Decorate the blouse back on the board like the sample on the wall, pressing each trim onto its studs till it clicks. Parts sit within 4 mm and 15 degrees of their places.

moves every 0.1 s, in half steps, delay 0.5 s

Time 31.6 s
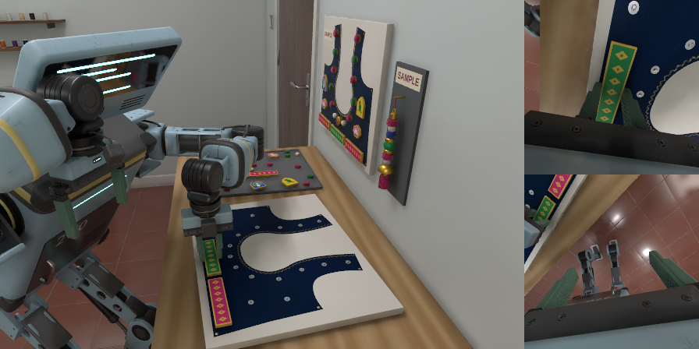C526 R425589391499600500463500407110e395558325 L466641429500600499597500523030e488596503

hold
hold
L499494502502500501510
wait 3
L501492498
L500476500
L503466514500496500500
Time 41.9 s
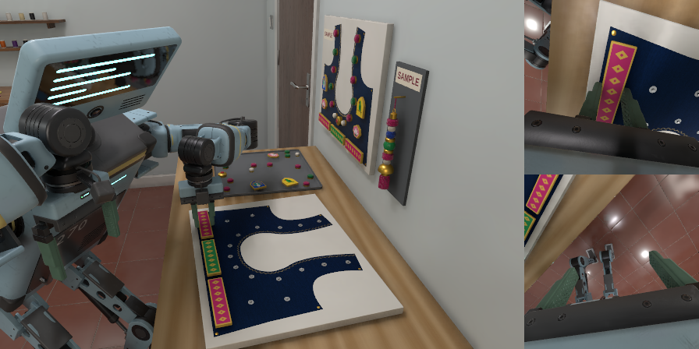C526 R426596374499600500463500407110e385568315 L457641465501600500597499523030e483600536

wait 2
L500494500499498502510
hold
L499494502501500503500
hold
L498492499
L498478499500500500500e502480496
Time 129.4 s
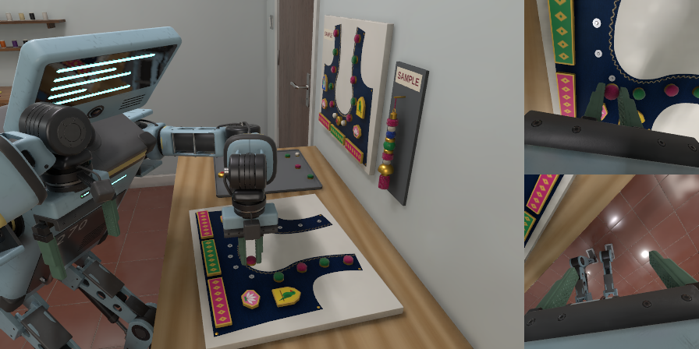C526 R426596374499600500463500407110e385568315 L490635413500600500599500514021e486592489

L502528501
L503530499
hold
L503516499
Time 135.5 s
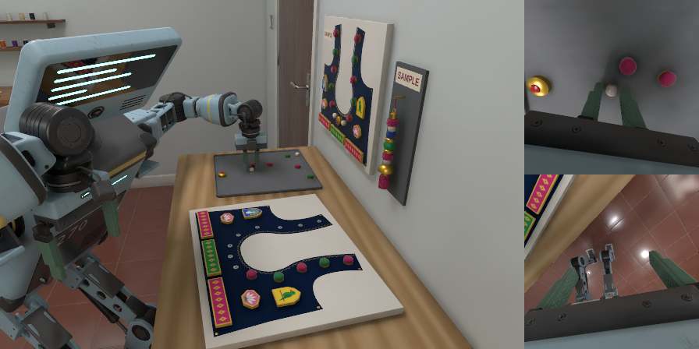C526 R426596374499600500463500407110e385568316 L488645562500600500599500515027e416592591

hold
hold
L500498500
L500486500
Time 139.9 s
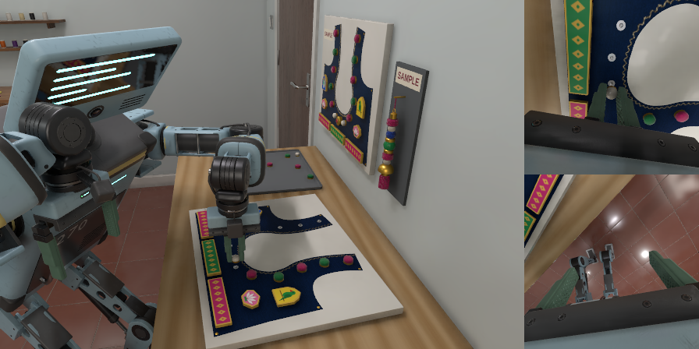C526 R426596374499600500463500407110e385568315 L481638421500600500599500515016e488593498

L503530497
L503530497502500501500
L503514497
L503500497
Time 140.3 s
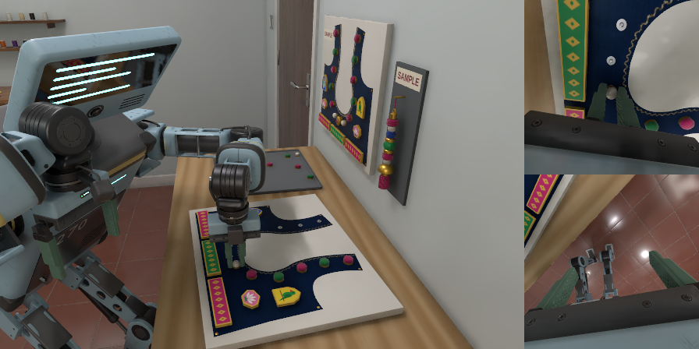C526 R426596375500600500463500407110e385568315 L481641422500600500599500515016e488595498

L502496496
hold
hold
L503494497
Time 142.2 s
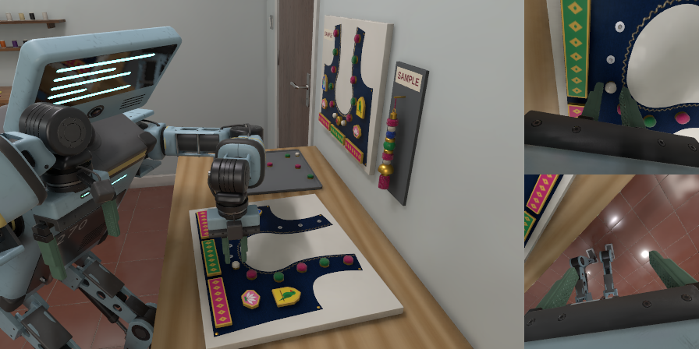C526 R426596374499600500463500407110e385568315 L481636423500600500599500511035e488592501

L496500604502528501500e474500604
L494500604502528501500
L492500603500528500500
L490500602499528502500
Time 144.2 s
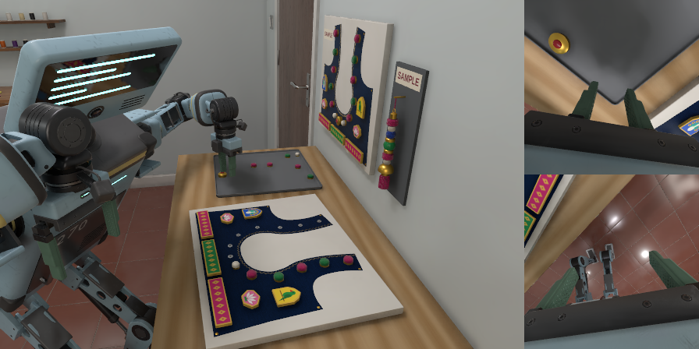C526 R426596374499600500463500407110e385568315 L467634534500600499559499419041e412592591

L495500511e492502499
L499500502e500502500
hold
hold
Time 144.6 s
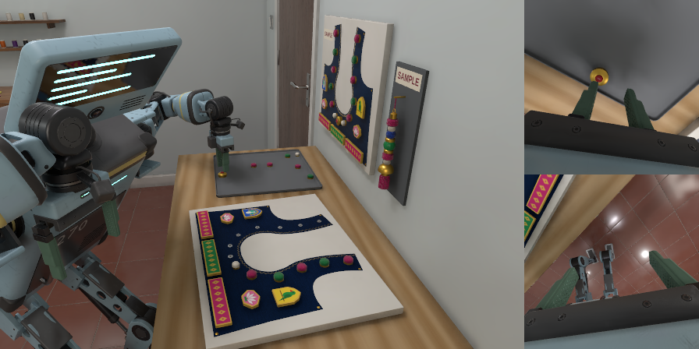C526 R426596374499600500463500407110e385568316 L463637549500600500544500410041e398592591

L500516500
L500534500
L499538502
L499532502
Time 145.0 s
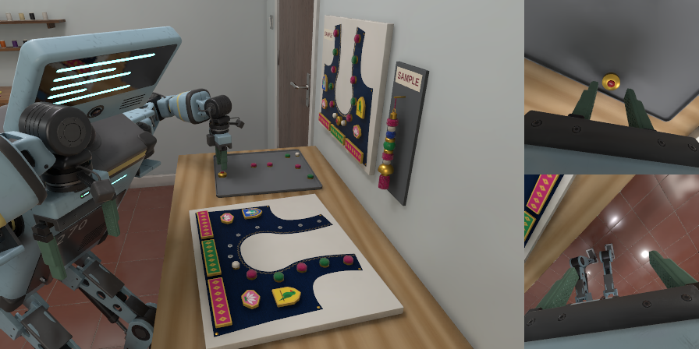C526 R426596374499600500463500407110e385568315 L462637553500600500540500408041e395592591

L500520500
L500510500
hold
hold
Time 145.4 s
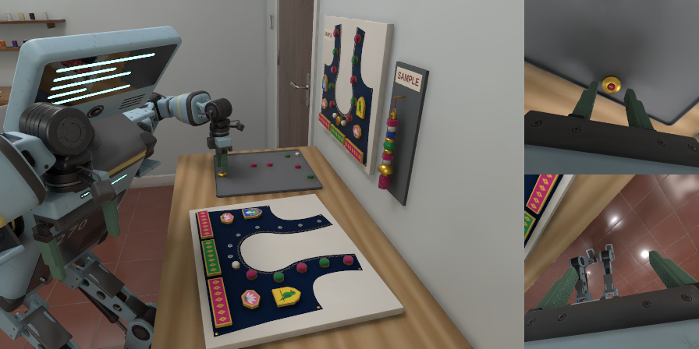C526 R426596374499600500463500407110e385568315 L462641553500600500540500408041e394592591

L500500500500502500460
L500500500500502500460
L500500500500500500467
hold
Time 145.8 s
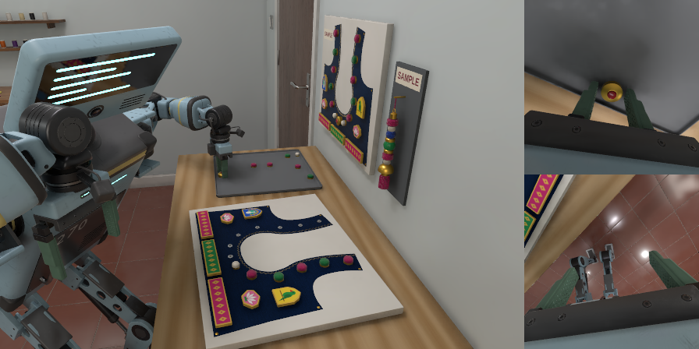C526 R426596374499600500463500407110e385568315 L462646553500600500540500408041e394592591

L500498500
L500484500
L502468496e506506500
L504450484e516504502
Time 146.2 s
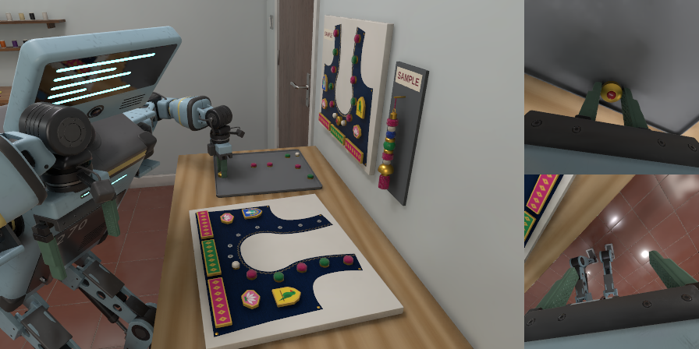C526 R426596374499600500463500407110e385568315 L462646553500600500539500408030e394592591

L509440467e540502503
L519448439
L528466412
L531484400
L530496396
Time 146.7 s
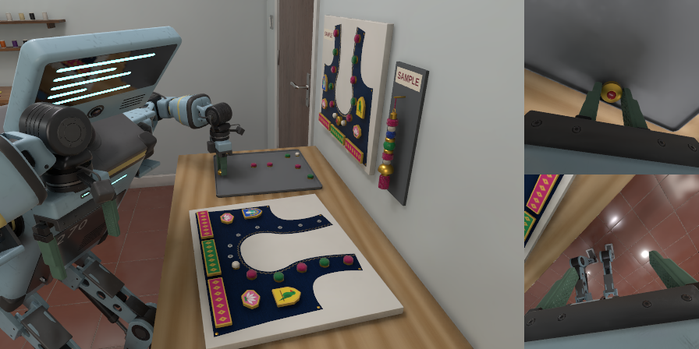C526 R426596374499600500463500407110e385568315 L462643553500600500539500408030e394592591

L528500395
L527500394
L524500395
L522500394
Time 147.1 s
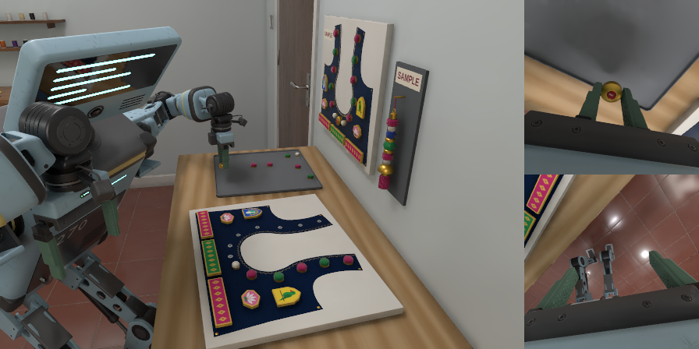C526 R426596374499600500463500407110e385568316 L466632538500600500539500408030e415591591

L519500395500500500500e613508426
L518500393e605500414
L516498394e593502411
L511502394e582502402
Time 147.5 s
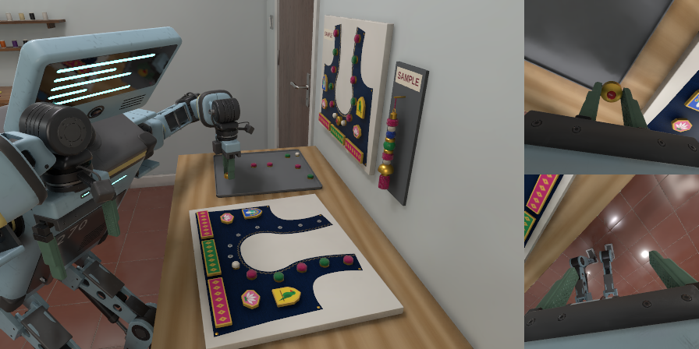C526 R426596374499600500463500407110e385568316 L472631514500600500539500408030e444593581

L509500394e573500398
L508498393e562498398
L505500394e552500396
L503500393e542494392
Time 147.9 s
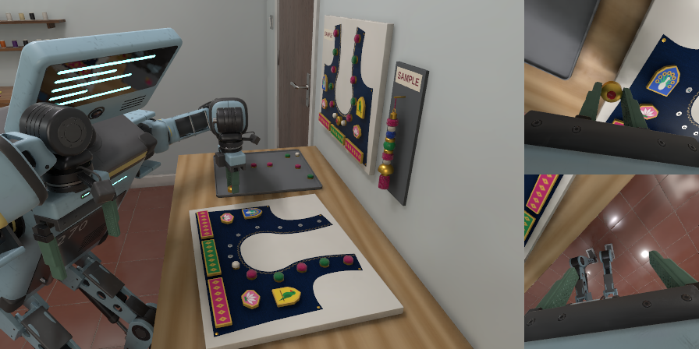C526 R426596374500600500463500407110e385568316 L476631491500600500539500408030e468594563

L501500392e532474396
L500500396e522472399
L499500404e515484407
L499500418e508494417
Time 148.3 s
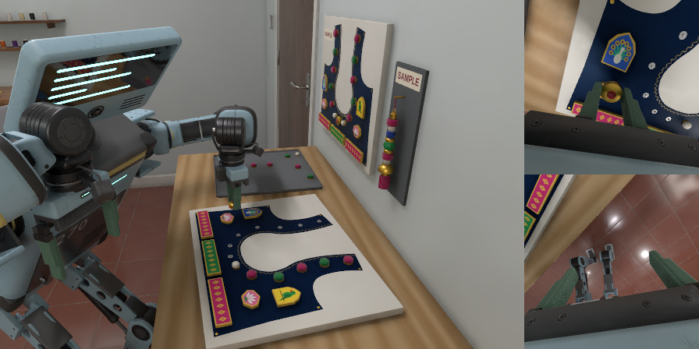C526 R426596374499600500463500407110e385568316 L478631470499600500540500408030e479594546

L498500436e504496439
L499500456
L500498478
L502500494501500498500
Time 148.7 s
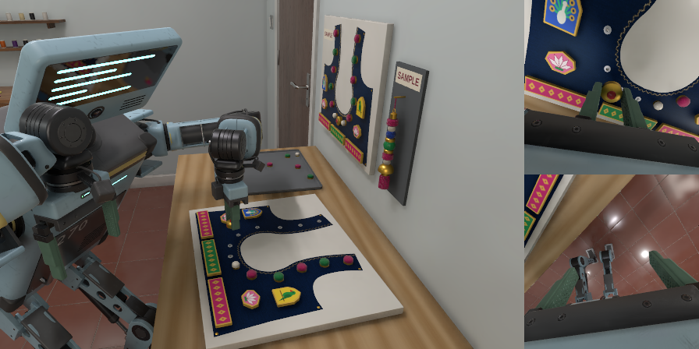C526 R426596374499600500463500407110e385568316 L478631446499600500539501408030e487590522

L502500501
hold
L499504502
L498526504
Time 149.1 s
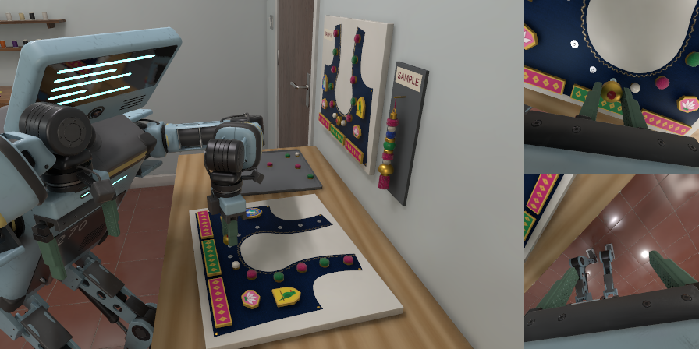C526 R426596374499600500463500407110e385568316 L477631432499600500539500408030e488589508

L498546504
L498544504
L499530502
L500522500
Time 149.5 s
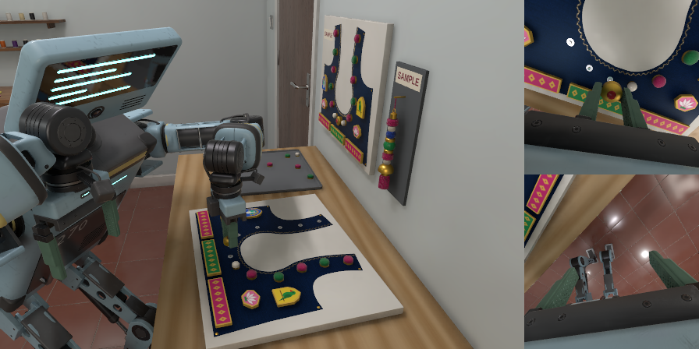C526 R426596374499600500463500407110e385568316 L478631431500600500539500408030e488589507

L500518500
L500520500
L500528500
L500532500
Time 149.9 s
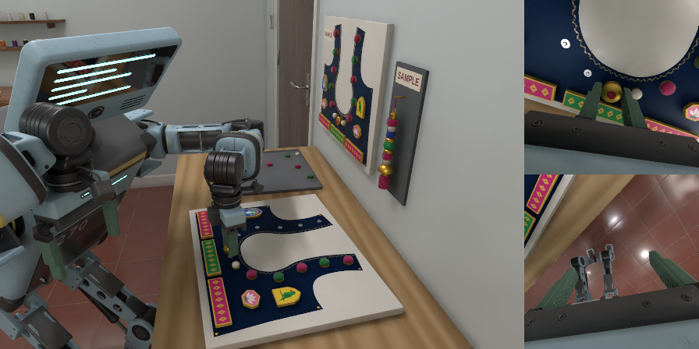C526 R426596374499600500463500407110e385568316 L477639432500600500539500408030e488593508

hold
L499512502
L499496502
L500492500
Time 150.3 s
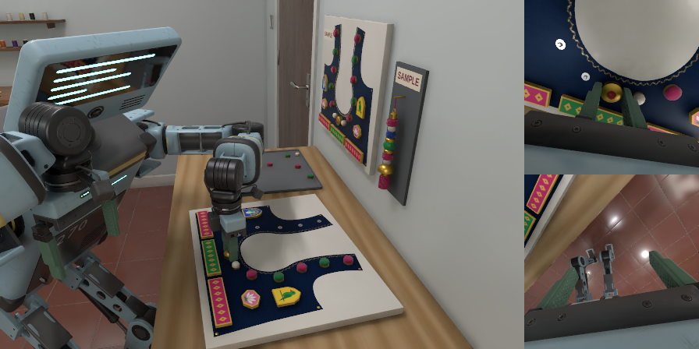C526 R426596374500600500463500407110e385568316 L477642432500600500539499408030e488595508

hold
hold
hold
L500492500500500500510
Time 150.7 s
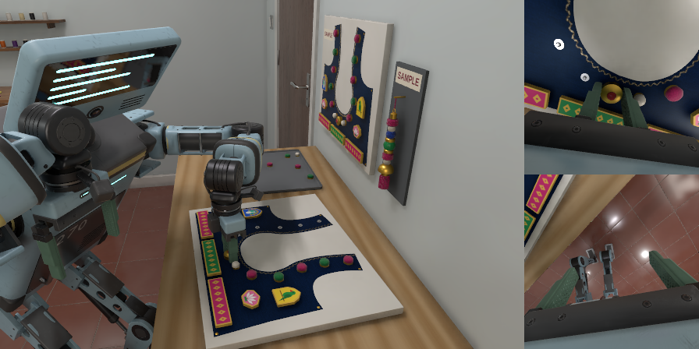C526 R426596374499600500463500407110e385568315 L477643432501600500539499408030e488595508

hold
hold
L499500502
L499500502
L500486500
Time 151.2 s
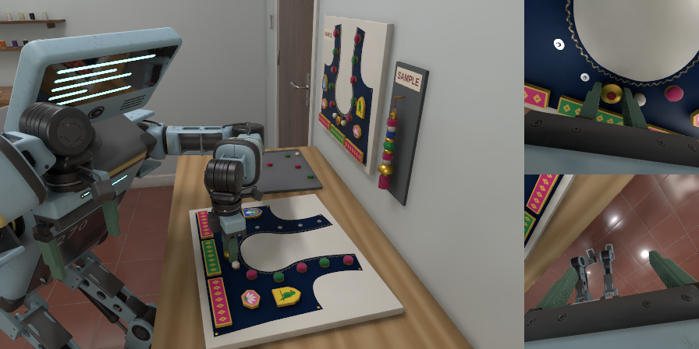C526 R426596374499600500463500407110e385568316 L477643432500600500539500408030e488595508

L500470504502500501483
L507460525
L517458548500498500500
L525470575e493482575
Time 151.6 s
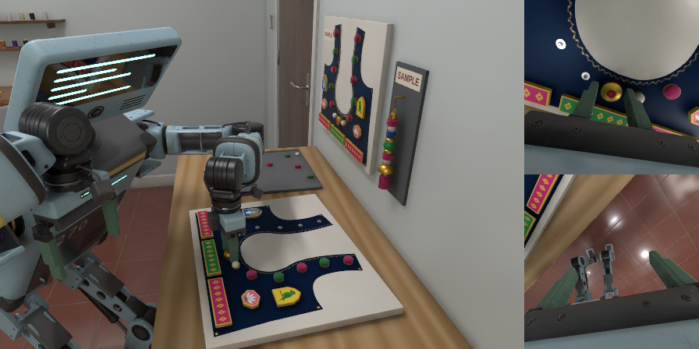C526 R426596374499600500463500407110e385568316 L477641432500600500539499408040e488595508

L532486595501498498500
L533496603
L533500603501498498500
L536500601
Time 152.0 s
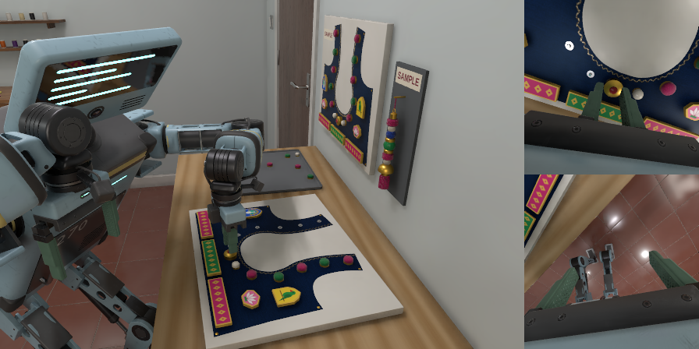C526 R426596374499600500463500407110e385568316 L478636434500600500539500408023e488592510

L535500603503500499500
L535500603503498497500e456498586
L533500603
L533500603
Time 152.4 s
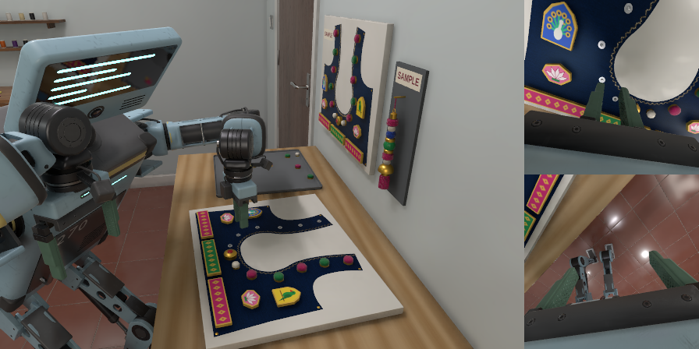C526 R426596374499600500463500407110e385568315 L485632453501600500541500409023e485590529

L533502603501498498500
L535500603
L535500603501498498500
L535500603
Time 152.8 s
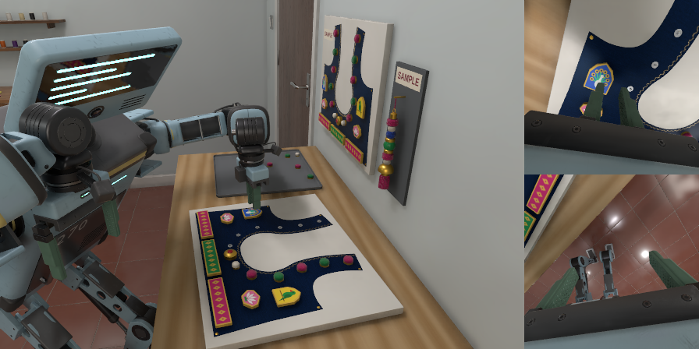C526 R426596374500600500463500407110e385567315 L494631479503600501542500409023e474591554

L535500603503498497500
L534500601
L533500603
L535500603501498498500
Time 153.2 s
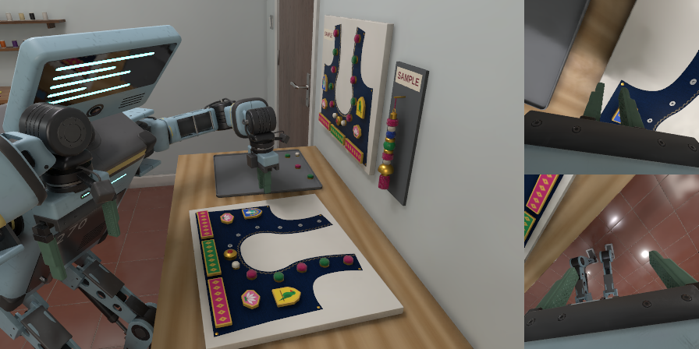C526 R426596374499600500463500407110e385567315 L500632499504600501543499410023e465593566

L534500601502498496500
L533500603
L533500603501498498500
L533500603502498496500
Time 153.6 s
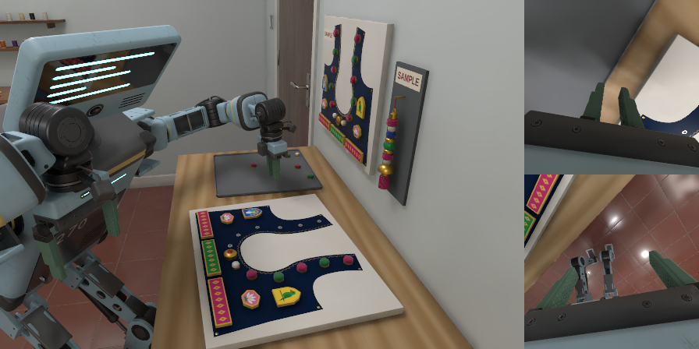C526 R426596374499600500463500407110e385567315 L509632524506600503544500410023e451593577

L534502601
L532506600503498499500
L534510601503498497500
L535516599
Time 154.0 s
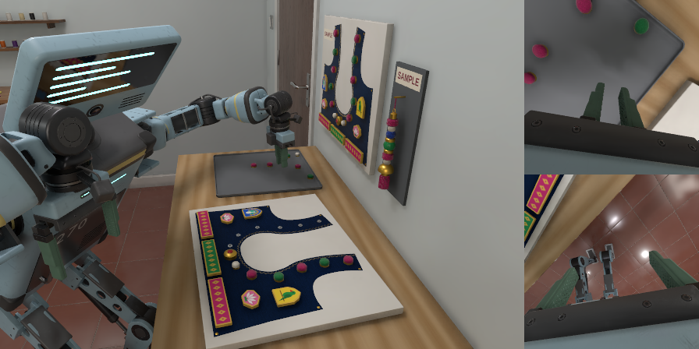C526 R426596374499600500463500407110e385567315 L516632544507600503545500410023e447593580

L534522596502498496500
L531520588
L529516577
L523510559e527496481
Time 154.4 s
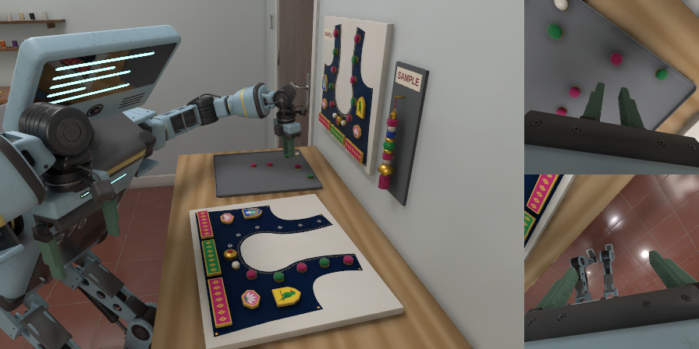C526 R426596374499600500463500407110e385567315 L524632567508600504546500411023e445593581

L516504539503498497500
L508498518
hold
L502500501
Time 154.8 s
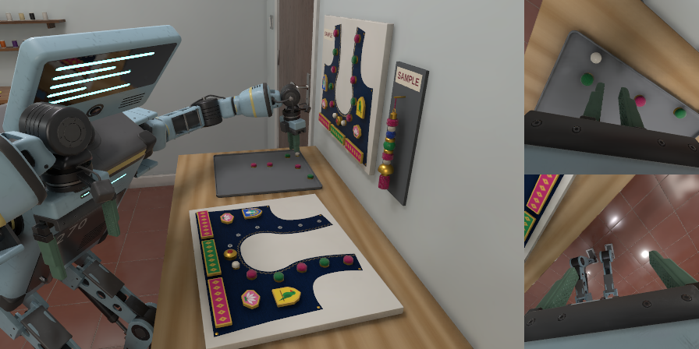C526 R426596374499600500463500407110e385567315 L532636591510599504547499412023e452594577

hold
hold
hold
hold
